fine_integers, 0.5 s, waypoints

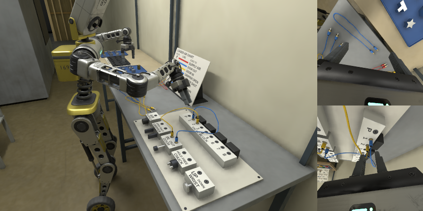R 561 -268 1021, 34 -50 -80, 68 71 -16, 26. L 260 440 1067, 0 0 -100, 64 77 0, 110. Base. Camera 281 -1122 1491, 12 86 -49, 99 -14 0
56094,-26840,102050,8974,24056,-5032,2599,26026,44000,106696,10702,29537,9,11000,0,0,0

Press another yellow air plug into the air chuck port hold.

53701,-24585,109788,1675,25971,-7539,2407,26024,43993,106689,10703,29535,11,11000,-7,0,0
